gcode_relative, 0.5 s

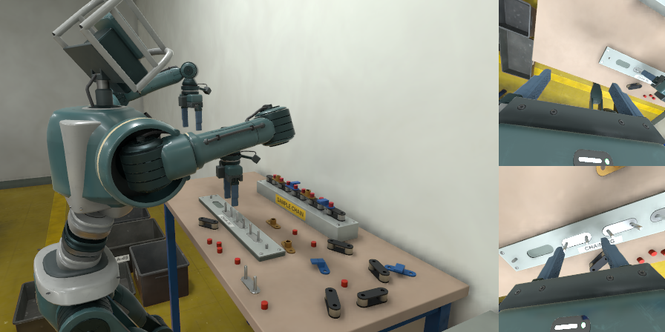R 405 49 924, 1 0 -100, -24 -97 -1, 69. L 421 365 1129, 0 0 -100, 0 -100 0, 110. Base. Camera -164 -907 1316, 54 80 -25, 83 -56 0

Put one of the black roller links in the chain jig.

T1 G91 G1 X3.7 Y-109.6 Z10.9 A-0.1 B0.1 C-34.9 S69.5
